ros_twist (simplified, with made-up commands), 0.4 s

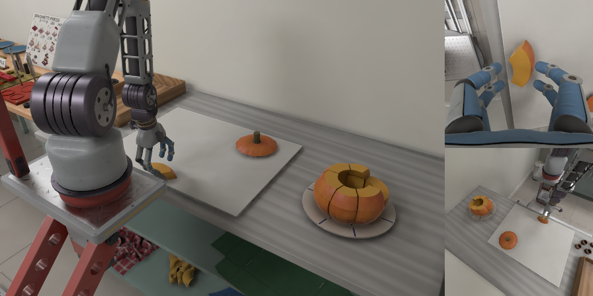R 501 121 69, 14 0 -99, 99 -2 14, 54, tips 18 -35 146, 18 35 146, -18 35 146, -18 -35 146. Base. Camera -193 -627 751, 69 49 -54, 57 -82 -2

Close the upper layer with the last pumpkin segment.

twist: {linear: {x: 0.038, y: 0.000, z: -0.069}, angular: {x: 0.00, y: 0.00, z: 0.00}}
gripper: {position: 0.046}
thumb: {thumb_x: 0.000, thumb_y: 0.014, thumb_z: 0.000}
index: {index_x: 0.000, index_y: -0.011, index_z: 0.000}
middle: {middle_x: 0.000, middle_y: -0.011, middle_z: 0.000}
ring: {ring_x: 0.000, ring_y: 0.014, ring_z: 0.000}
cmd_vel: {linear: {x: 0.000, y: 0.000}, angular: {z: 0.000}}
